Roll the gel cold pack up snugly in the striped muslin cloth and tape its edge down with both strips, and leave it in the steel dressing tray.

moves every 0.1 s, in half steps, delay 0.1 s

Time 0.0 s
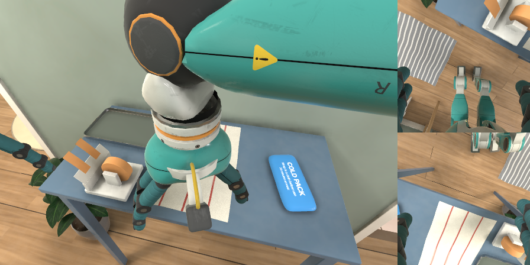C544 R497567285501600500402501480126t500425646i512574647m488574647e563507252 L409575306500600500598500520126t500575645i512426647m488426647e345526270

hold
B502499495
B508496484
B516492468
B524488454
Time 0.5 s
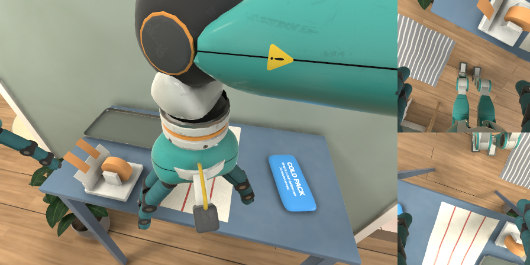C544 R500567285501600500401501484126t500425646i512574647m488574647e565507251 L413574309500600500599500517126t500575645i512426647m488426647e347526274

B530484442
B533482435
B534482431
B533482432
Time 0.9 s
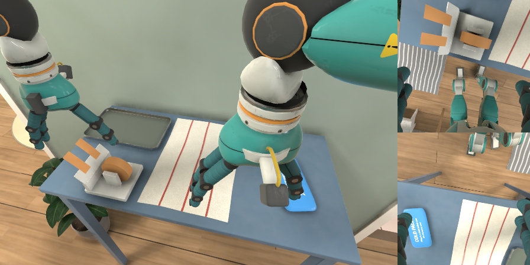C544 R519567290501600500400501502126t500425646i512574647m488574647e575507245 L438575329500600500600500499126t500575645i512426647m488426647e364526304

B530483438
B526486447
B521489458
B514493473
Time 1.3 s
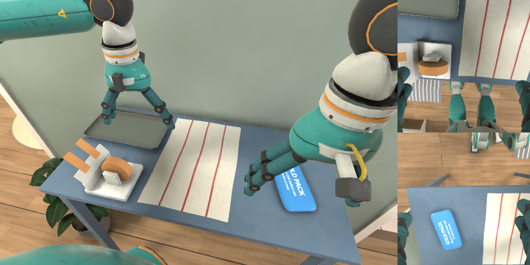C544 R539567291500600499402500520126t500425646i512574647m488574647e586507235 L466575344499600500598501480126t500575645i512426647m488426647e390526334

B506497488
hold
hold
hold
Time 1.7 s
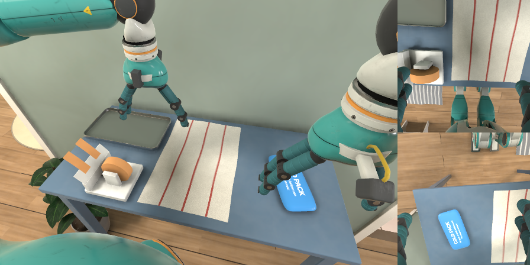C544 R542567290500600499403501523126t500425646i512574647m488574647e589507232 L471574346500600500597500477126t500575645i512426647m488426647e398526341

hold
hold
hold
hold
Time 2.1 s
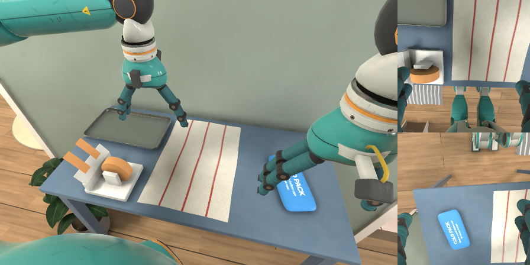C544 R542567290501600499403501523126t500425646i512574647m488574647e589507232 L471575346500600500597500477126t500575645i512426647m488426647e398526340

E507501
E530505
E561509
E587513
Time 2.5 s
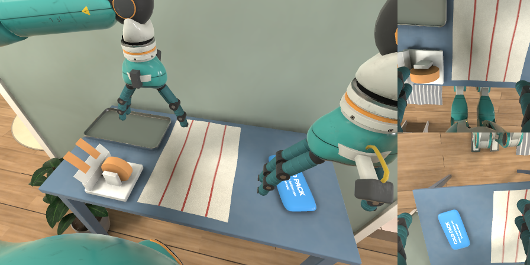C544 R542567290501600499403501523126t500425646i512574647m488574647e589507232 L471575346500600500597500477126t500575645i512426647m488426647e398526340

E596515
E582513
E552508
hold
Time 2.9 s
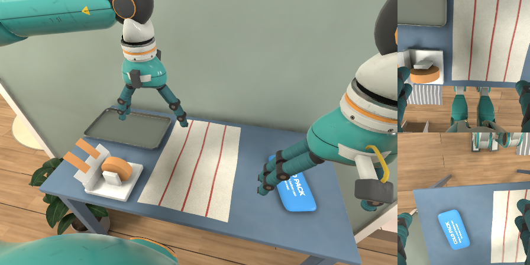C544 R542567290501600499403501523126t500425646i512574647m488574647e589507232 L471575346500600500597500477126t500575645i512426647m488426647e398526340

hold
hold
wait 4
R502500501
R505500503502502501500
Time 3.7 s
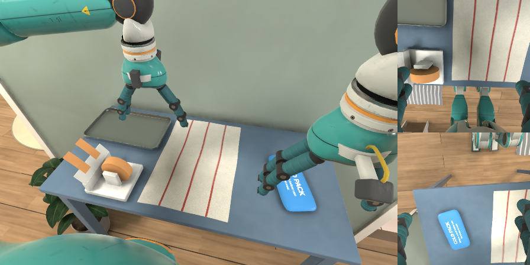C544 R542567290501600499403501523126t500425646i512574647m488574647e589507232 L471574346500600500597500477126t500575645i512426647m488426647e398526340

R510498506
R515498509503502503500e506508492
R519498512505504505500e509510487
R522498513506506507500e513516486
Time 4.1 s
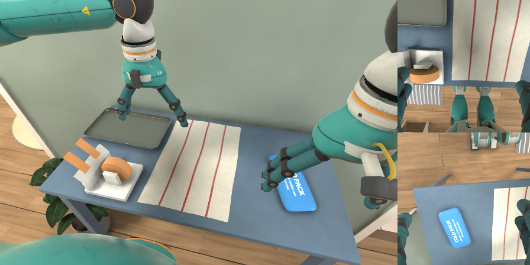C544 R544567291499600501403499525126t500425646i512574647m488574647e590509231 L471575346500600500597500477126t500575645i512426647m488426647e398526340

R527498516506506507500e518520487
R531500519508506506500e520526489
R534502521508506508500e522528488
R536504520507506511500e522532490
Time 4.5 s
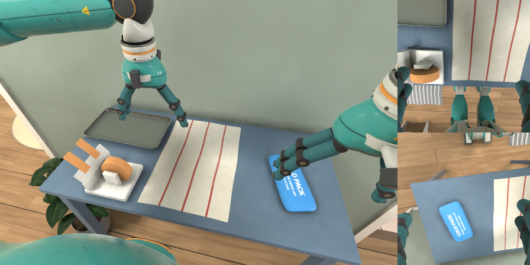C544 R550566295494600506405492529126t500425646i512574647m488574647e594513229 L471574346500600500597500477126t500575645i512426647m488426647e398526340

R536506522507506511500e523534494
R537512524506504509500e524538498
R536516528506504509500e525540502
R534522529506502509500e525540508
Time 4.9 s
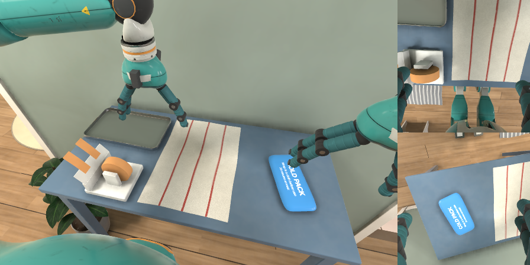C544 R558568300485598512407482532126t500425646i512574647m488574647e599521227 L471574346500600500597500477126t500575645i512426647m488426647e398526340

R530526530504500509500e524540513
R527530533502498510500e524542521
R521534534502496508500e521542528
R515536537501496506500
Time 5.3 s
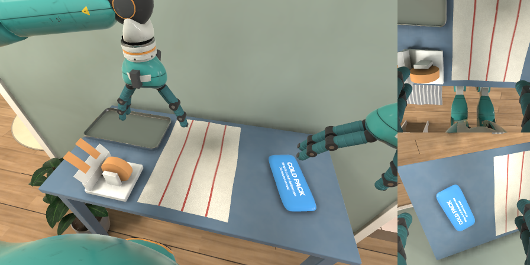C544 R564573307477596515409474531126t500425646i512574647m488574647e605531231 L471575346500600500597500477126t500575645i512426647m488426647e398526340

R510540539501494504500e513532538
R505542538499492502500e512530540
R499540537498490500500e508526548
R496542536497488497500e504520550
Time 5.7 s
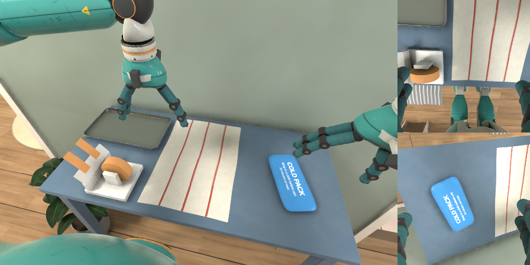C544 R566582316473595514408470526126t500425646i512574647m488574647e608538239 L471574346500600500597500477126t500575645i512426647m488426647e398526340

R495540536497488495500e500512551
R492538535496488493500e498508550
R492536533498486490500e494504551
R493532531497486488500e492500549
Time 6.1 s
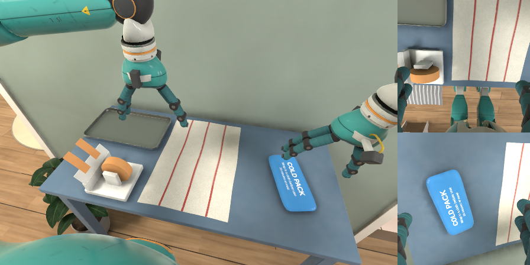C544 R565591324475597508405474518126t500425646i512574647m488574647e608542251 L471575346500600500597500477126t500575645i512426647m488426647e398526340

R493530529497486488500e489496548
R494526526497488488500e488490542
R497522521497488486500e487488538
R500518518499490486500e486486534
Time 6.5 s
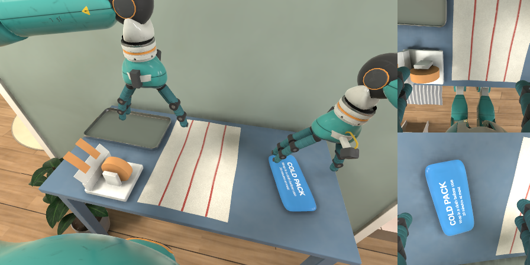C544 R564597330483598503402483509126t500425646i512574647m488574647e606541261 L471575346500600500597500477126t500575645i512426647m488426647e398526340

R502514518499490486500e486482528
R504510516499492488500e486482526
R503508514499494488500e490488519
R505506511500494490500e490492519
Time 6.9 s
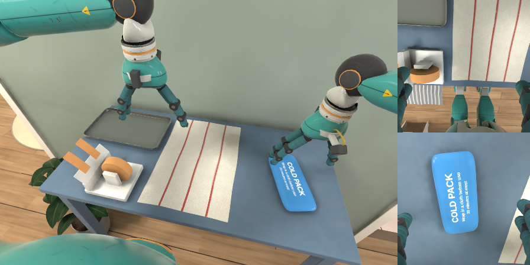C544 R564601334493600501400493501126t500425646i512574647m488574647e603537268 L471574346500600500597500477126t500575645i512426647m488426647e398526340

R502506508498494492500e492494516
R503504505499496494500e494494510
Re495492505
hold
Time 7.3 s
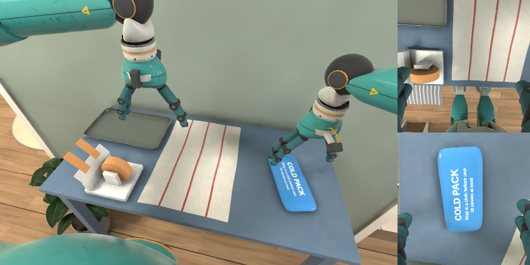C544 R565602336499600500400499497126t500425646i512574647m488574647e601536271 L471575346500600500597500477126t500575645i512426647m488426647e398526340

hold
hold
R500520502t500506500i500494500m500494500
R500540502t500510501i500493501m500493501
